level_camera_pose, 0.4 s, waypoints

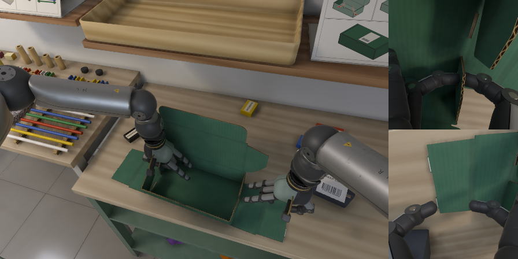R 206 707 323, -9 100 4, -92 -10 38, 43, tips 0 -32 131, 23 98 133, 0 29 130, -23 98 133. L -142 734 486, 3 100 6, -97 2 26, 0, tips 0 18 128, 23 -86 142, 0 2 128, -23 -83 143. Base. Camera 763, -4 75 66, 100 6 0
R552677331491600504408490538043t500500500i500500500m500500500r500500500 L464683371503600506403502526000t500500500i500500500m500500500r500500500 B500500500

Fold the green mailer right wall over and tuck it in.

R556688329490599505408489538044t500499499i500505496m500501501r500505496 L464685372503600505403502525000t500487493i500498499m500519485
